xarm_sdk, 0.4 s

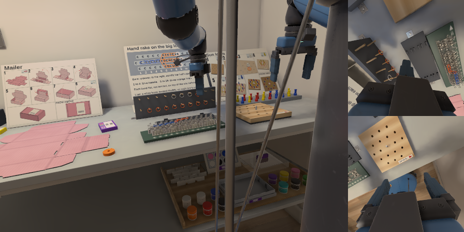R 435 -187 163, 14 0 -99, 0 -100 0, 94. L 594 92 103, -1 -3 -100, -93 37 0, 0. Base. Camera -223 172 250, 96 4 -28, 2 -100 -8
right.set_servo_cartesian([435.0, -187.3, 163.1, 179.9, -8.1, 0.2])
right.set_gripper_position(850)
left.set_servo_cartesian([594.2, 91.7, 102.8, -179.9, -1.7, -112.0])
left.set_gripper_position(0)
base.move(0.0, 0.0, 0.0)

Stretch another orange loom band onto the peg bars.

right.set_servo_cartesian([434.6, -186.8, 163.4, 179.9, -8.1, 0.2])
left.set_servo_cartesian([568.6, 102.6, 100.0, -179.7, -4.2, -112.3])
base.move(0.1, 0.1, 0.0)
